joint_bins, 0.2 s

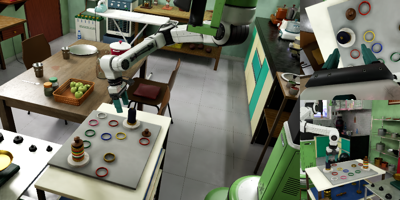R joints 43 73 -109 109 84 -86 69, 732 41 124, -30 0 -95, 1 100 0, 68. Torso joints 519. Base. Camera 335 1036 817, 22 -83 -52, -95 -30 8

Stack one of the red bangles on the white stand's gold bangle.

127 123 121 128 95 143 135 184 128 128 128 128
